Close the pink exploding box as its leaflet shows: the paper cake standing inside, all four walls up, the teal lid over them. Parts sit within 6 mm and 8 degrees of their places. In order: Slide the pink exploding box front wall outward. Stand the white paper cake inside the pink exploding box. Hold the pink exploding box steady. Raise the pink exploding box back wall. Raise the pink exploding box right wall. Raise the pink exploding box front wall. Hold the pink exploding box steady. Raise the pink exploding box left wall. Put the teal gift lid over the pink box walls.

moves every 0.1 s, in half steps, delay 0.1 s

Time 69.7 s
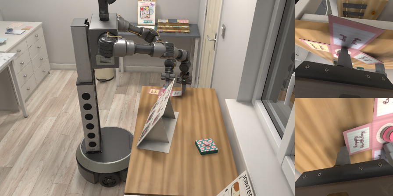C532 R571775707501600500403501525000e534674668 L539779721483574435597500475000e511700805

R483474506
R504498501
R528526495
R531550493
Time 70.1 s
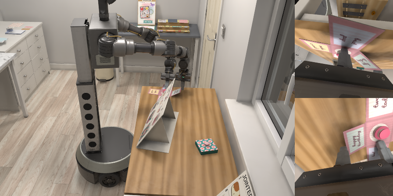C532 R570772708501600500403501524000e534674669 L539779721483574435597500475000e511700805

R518556496
R500538498
R488506503
R485476506
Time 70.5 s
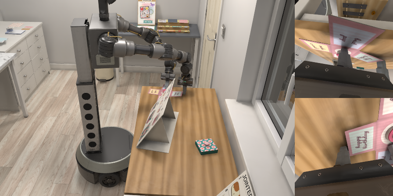C532 R573780707500600500403500524000e532680672 L539779721483574435597500475000e511700805

R482460504
R473452507
R463450509e515452470
R451454512e514458474
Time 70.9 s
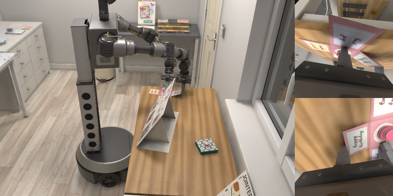C532 R569772708501600500403501525000e535672665 L539779720483574435597500475000e511700805

R440460514e511462477
R430472517
R426482518
R430490517
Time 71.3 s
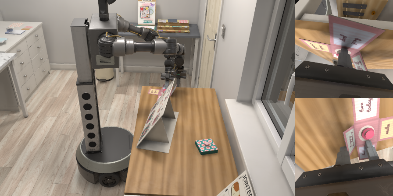C532 R557764711501600500403501524000e536666661 L539779720483574435597500475000e511700805

R436500515
R446510513
R457516510
R473514508
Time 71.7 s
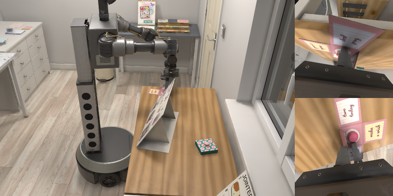C532 R545764714501600500403501524000e536668661 L539779720483574435597500475000e511700805

R487508505
R512496497
R537486491
R560486484
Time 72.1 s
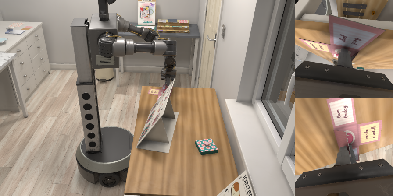C532 R544765714500600500403500524000e536667661 L539779720483574435597500475000e511700805

R566488484
R560476486
R543464483500502500500
R496480460500512500500e509476459
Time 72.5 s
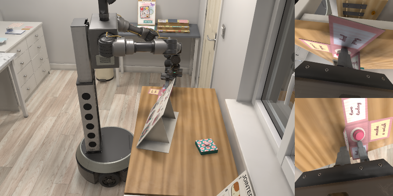C532 R556761712500600500403500524000e537664660 L539779720483574435597500475000e511700805

R449506432500524500500e509496420
R422522414500532500500
R417524413500534500500
R418524415500534502500
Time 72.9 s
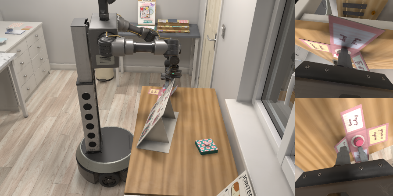C532 R546761698500600500408500540000e538665643 L539779720483574435597500475000e511700805

R418526417499532502500
R424530422499530502500
R434538431500524500500
R457554451500516500500e488538460
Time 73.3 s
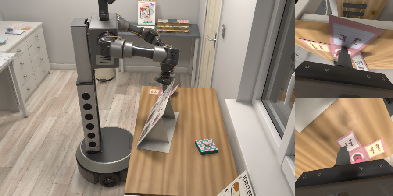C532 R530767682500600500419500559000e536672627 L539779720483574435597500475000e511700805

R478568470
R495562489
R500544498
R500528502
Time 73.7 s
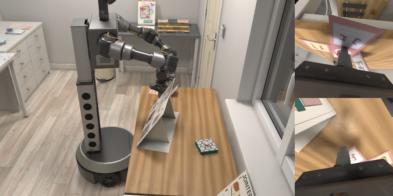C532 R526778677500600500422500563000e534680625 L539779720483574435597500475000e511700805

R501520504
hold
R503504505
R504502507
